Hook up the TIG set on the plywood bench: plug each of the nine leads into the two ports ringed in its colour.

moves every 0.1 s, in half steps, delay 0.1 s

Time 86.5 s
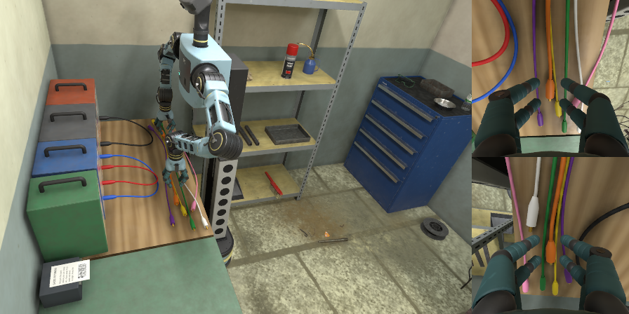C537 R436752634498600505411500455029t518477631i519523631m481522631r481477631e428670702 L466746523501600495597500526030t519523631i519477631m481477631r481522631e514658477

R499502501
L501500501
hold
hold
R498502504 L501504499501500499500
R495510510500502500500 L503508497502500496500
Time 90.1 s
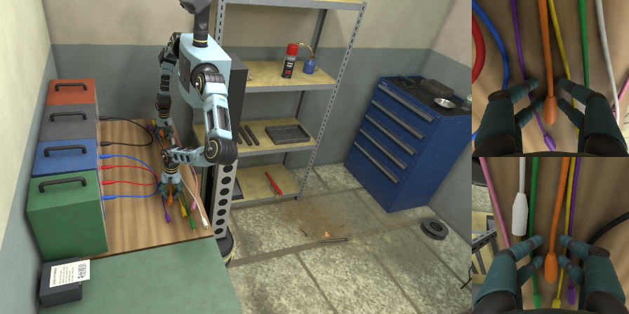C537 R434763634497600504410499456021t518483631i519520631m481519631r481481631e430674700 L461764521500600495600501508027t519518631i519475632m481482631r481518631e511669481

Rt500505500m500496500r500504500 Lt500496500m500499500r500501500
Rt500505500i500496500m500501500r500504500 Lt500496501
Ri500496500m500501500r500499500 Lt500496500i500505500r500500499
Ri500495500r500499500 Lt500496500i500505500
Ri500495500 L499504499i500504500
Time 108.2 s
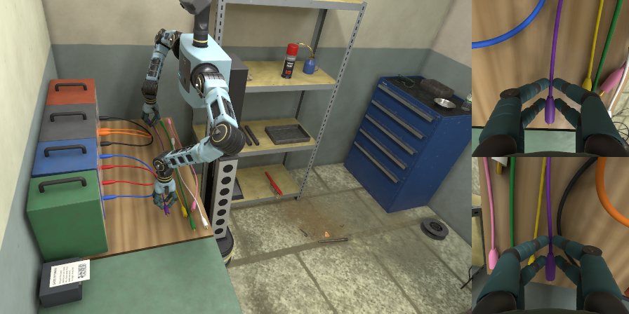C537 R414752647499600501418500443002t518491630i519510629m481513631r481487630e424653709 L459751496500600499594500534003t519510630i519491630m481486631r481513631e515650475

R483424431500446500500 L460416524499570501500t500486493i500520489m500526487r500475487
R480412420500438500500 L452408528499578501500t500483491i500524486m500530484r500471484
R476404413501434501500 L448404529499582501500t500481490i500527483m500533481r500467481
R476404410501432501500 L447402531499582501500t500478488i500531479m500536477r500464477
R476406407500432500500 L445402532500582500500t500476485i500534475m500539473r500461473
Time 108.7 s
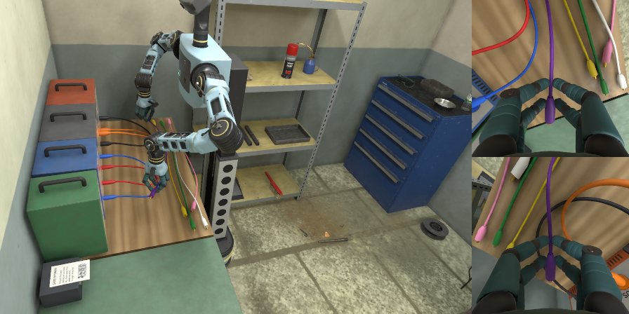C537 R409734631499600501450500413002t518491630i519510629m481513631r481487630e419657704 L449732501499600498598501478003t519510630i519491630m481487631r481513631e513646474

R475408406500432500500 L444406533499582499500t500473483i500537471m500542469r500458469
R474414401500430500500 L442418535497584500500
R470424394500430503500e427530395 L439434535499582501500
R467448386500430503500 L442458532499576501500
R462474385500432503500 L441480528500568500500
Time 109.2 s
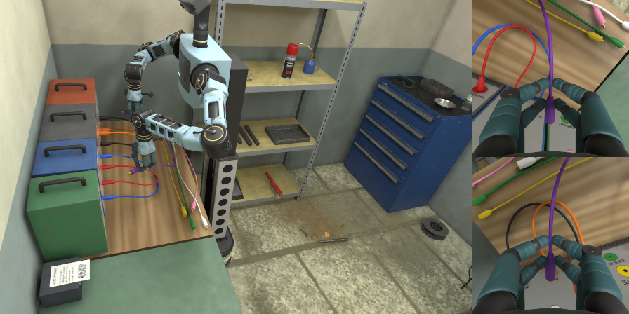C537 R403715609498600500502500400002t518491630i519510629m481513631r481487630e406666687 L435714508497600498566500425002t519510630i519492630m481487631r481513631e506653474

R453498402500446500500 L433500519500556500500
R447512426500462500500 L427514510500544500500
R452516454 L436518502499528501500
R464516476499492501500 L455516496
R479510492 L477508496
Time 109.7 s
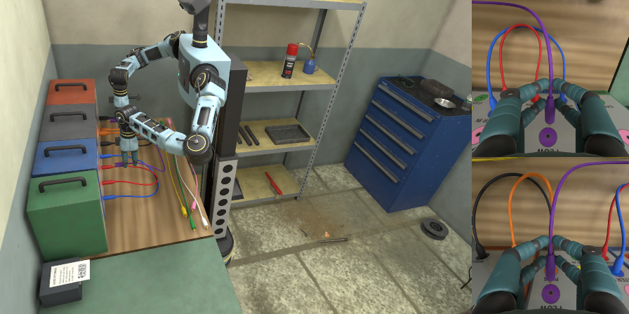C537 R392715590499600501535501406002t518491630i519510629m481513631r481487630e396668667 L421715511497600499534500406002t519510630i519491630m481487631r481513631e492665477

L493502498
Lt500478487i500531478m500536476r500464476
Lt500484492i500524486m500529484r500471484
Lt500488494i500517491m500523489r500477489
hold
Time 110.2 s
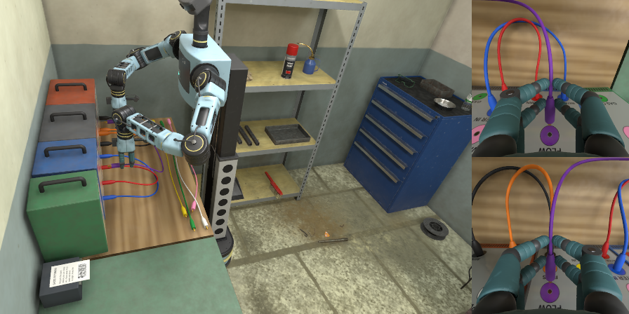C537 R390716589498600500535501406002t518491630i519510629m481513631r481487630e396668666 L419716510497600498534500406003t519510630i519491630m481487631r481513631e490666478

hold
hold
hold
L501498501
R494500500499500501500 L493498498
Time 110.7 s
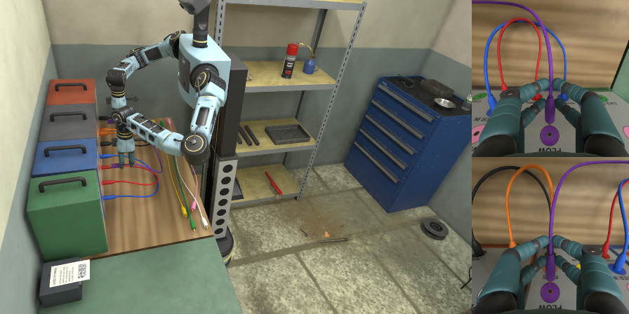C537 R390716589498600500535500406002t518491630i519510629m481513631r481487630e396668666 L419716510497600498534500406003t519510630i519491630m481486631r481513631e490666478

R485500495 L483498497
R476500492 L473498492501500501500
R472500491499500501500 L469498490
R473500492 L472498491500500503500
R480498494 L480500494
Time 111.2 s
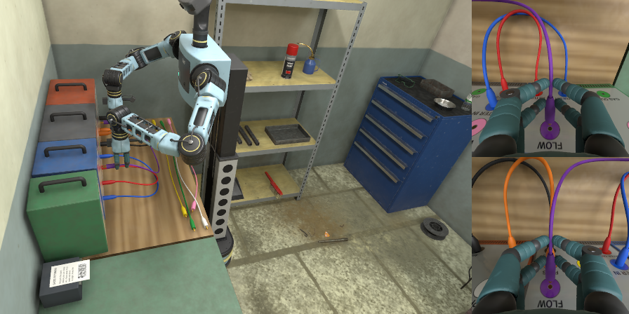C537 R386717588497600499535500406002t518491630i519510629m481513631r481487630e396668664 L413716508496600499534501406003t519510630i519491630m481486631r481513631e487667479

R485498495 L486498497
R489498497 L487498495
L485498495
L485500495
R499500501 L480498494t500486493i500520489m500525487r500475487
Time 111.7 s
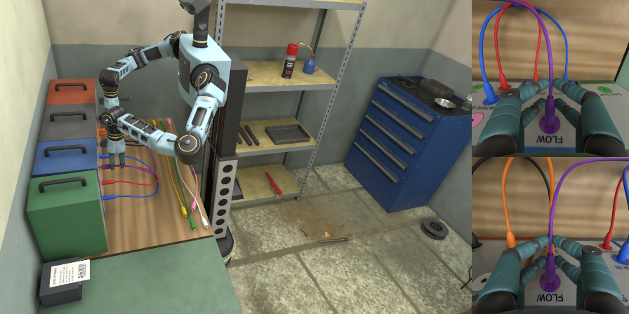C537 R383716587497600499535500406002t518491630i519510629m481513631r481487630e395668663 L410716507496600499534500406003t519510630i519491630m481486631r481513631e484668480

L478498494t500483492i500524486m500529484r500471484
L476500492t500481490i500527483m500533480r500467480
R497500500 L473498492t500478487i500531479m500536476r500463476
R490502498 Lt500476485i500534475m500540472r500460472
R485502495 Lt500473483i500537471m500542468r500458468
